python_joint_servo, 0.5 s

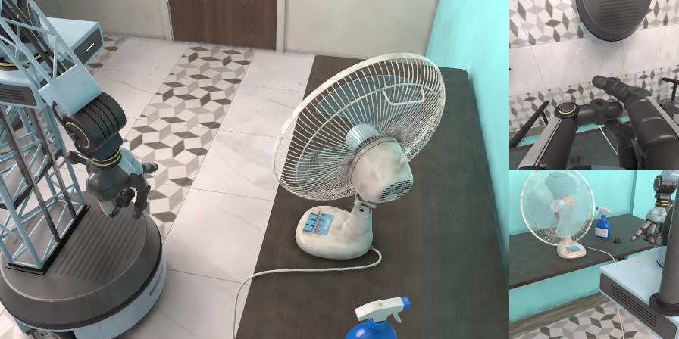R joints 65 38 31 117 -23 41 -98, 478 -335 197, -7 14 -99, 21 97 13, 72, tips 0 30 144, 30 5 176, 0 126 156, -30 5 176. Torso joints 535. Camera 942 -992 976, -18 73 -66, 97 23 -1
arm.servo_j([1.140, 0.658, 0.536, 2.040, -0.394, 0.710, -1.718])
arm.gripper.move(0.072)
arm.move_thumb(0.000, 0.030, 0.144)
arm.move_index(0.030, 0.005, 0.176)
arm.move_middle(0.000, 0.126, 0.156)
arm.move_ring(-0.030, 0.005, 0.176)
torso.move(0.535)

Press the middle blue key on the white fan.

arm.servo_j([1.082, 0.913, 0.515, 1.826, -0.147, 0.896, -1.495])
arm.gripper.move(0.073)
arm.move_thumb(0.000, 0.029, 0.131)
arm.move_index(0.030, -0.019, 0.161)
arm.move_middle(0.000, 0.127, 0.155)
arm.move_ring(-0.030, -0.019, 0.161)
